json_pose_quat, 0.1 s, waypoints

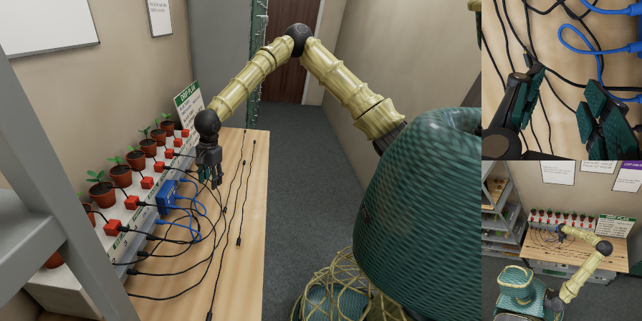R 697 -130 129, 0 0 -100, 91 -41 0, 50. Base. Camera 488 494 652, 13 -82 -55, -98 -17 3
{"arm": {"position": [0.697, -0.130, 0.129], "rotation": [0.001, 0.841, 0.541, 0.002], "gripper": 0.050}, "base": [0.000, 0.000, 0.000]}

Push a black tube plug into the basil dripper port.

{"arm": {"position": [0.657, -0.137, 0.099], "rotation": [0.000, 0.732, 0.681, -0.001], "gripper": 0.055}, "base": [-0.001, 0.000, 0.000]}
